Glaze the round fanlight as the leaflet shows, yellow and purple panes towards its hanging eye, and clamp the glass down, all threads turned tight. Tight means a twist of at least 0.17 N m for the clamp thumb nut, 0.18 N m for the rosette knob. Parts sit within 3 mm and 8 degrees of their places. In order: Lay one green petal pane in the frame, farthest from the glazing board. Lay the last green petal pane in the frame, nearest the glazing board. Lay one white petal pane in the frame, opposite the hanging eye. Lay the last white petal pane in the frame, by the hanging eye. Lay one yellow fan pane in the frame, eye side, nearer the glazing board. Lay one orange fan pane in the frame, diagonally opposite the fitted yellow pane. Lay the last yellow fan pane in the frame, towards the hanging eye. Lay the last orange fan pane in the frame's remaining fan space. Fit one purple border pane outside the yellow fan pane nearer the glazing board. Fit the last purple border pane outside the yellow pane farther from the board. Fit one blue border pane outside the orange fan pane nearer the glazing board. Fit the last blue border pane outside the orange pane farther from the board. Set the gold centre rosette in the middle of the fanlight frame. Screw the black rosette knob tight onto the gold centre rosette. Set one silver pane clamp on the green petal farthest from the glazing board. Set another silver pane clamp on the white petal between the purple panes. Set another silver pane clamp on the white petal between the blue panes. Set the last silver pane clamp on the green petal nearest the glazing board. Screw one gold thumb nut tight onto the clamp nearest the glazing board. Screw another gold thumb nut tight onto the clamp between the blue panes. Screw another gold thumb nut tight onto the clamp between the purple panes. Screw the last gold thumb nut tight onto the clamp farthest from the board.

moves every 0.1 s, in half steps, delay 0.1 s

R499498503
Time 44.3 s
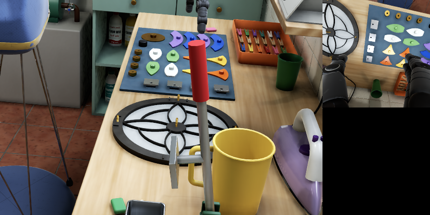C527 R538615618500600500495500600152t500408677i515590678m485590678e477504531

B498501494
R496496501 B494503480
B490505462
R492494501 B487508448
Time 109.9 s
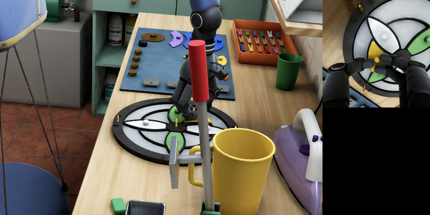C527 R537664562500600500423500436003t500485659i515516660m485506657e450537512

hold
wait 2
R499494503
R500494504
hold
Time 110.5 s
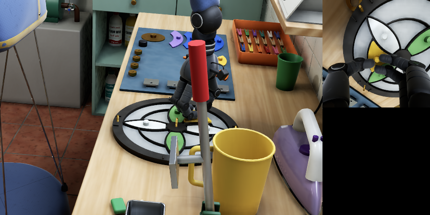C527 R537664562500600500423500436003t500485659i515516660m485506657e450537512

hold
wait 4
R499500503
R497502503
R497506503
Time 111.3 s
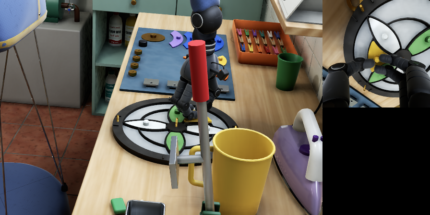C527 R537664563500600500423500436003t500485659i515516660m485506657e450537512

R499506503
R499506503
R498506501
R496504502i500491496m500499500
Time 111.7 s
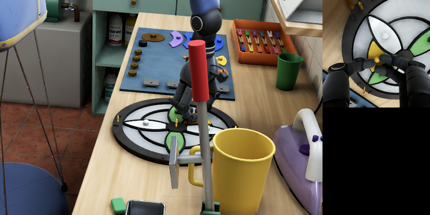C527 R537666563500600500423500436003t500485659i515516660m485506657e451538512

R497502503500498500500
hold
R499498503
hold
hold
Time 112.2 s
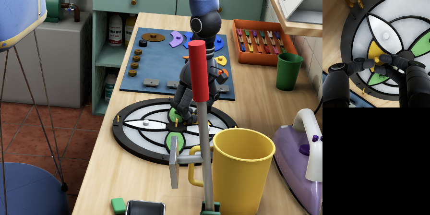C527 R537667563500600500424500435003t500485659i515516661m485505657e451539512

Rt500503499i500495498
Rt500501500i500499500
Rt500498500i500501500m500502500
Rt500497500i500503500m500503500
Rt500495500i500504500m500505500
Rt500492501i500508500m500512501
Rt500492501i500506500m500512502
Rt500492501i500504500
Ri500499500m500505502
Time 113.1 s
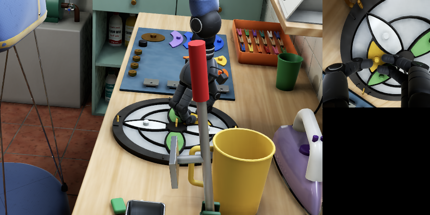C527 R537667563500600500424500435016t500480658i515523660m485515658e451539512

Rt500495501i500497500
hold
Rm500502501
Rt500499502
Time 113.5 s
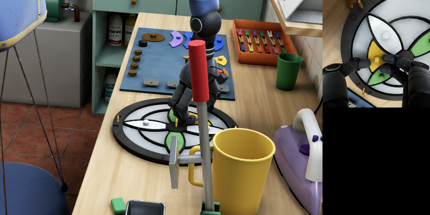C527 R537667563500600500424500435022t500475658i515521660m485519660e451539512

hold
Rt500500502
hold
Rt500500501
R498496501t500500501
R498486501t500501501
R497470503
R499450507t500502500
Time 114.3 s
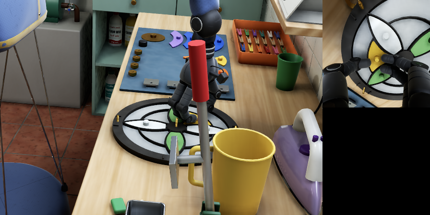C527 R537666563500600500424500435022t500476659i515521660m485521660e450538512

R501444526t500501499
R502452554500502500500t500501499e516476521
R505466583e535480535
R508476610500502500500e552486547
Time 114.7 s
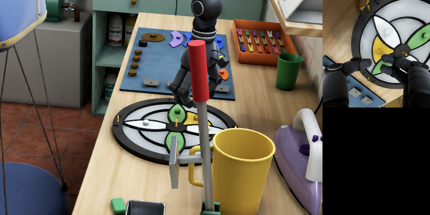C527 R537657568500600500423500436020t500478659i515521660m485521660e451533514

R508484626500502500500e560492554
R508486630500504500500e562494560
R507486628e565496565
R508486628500502500500e563496566
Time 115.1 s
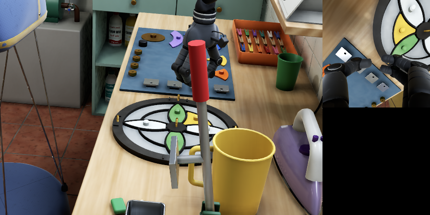C527 R539653593500600500422500437020t500478659i515521660m485521660e462530526

R508490628500502500500e563498570
R507496631502502499500e562502575
R508500628502504499500e561508578
R508504628e561512582
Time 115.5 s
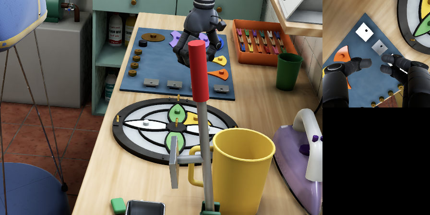C527 R541651620500600500421500439020t500478659i515521660m485521660e476528542

R508510630e559514587
R508510630502502499500
R509510626502504499500
R507510622
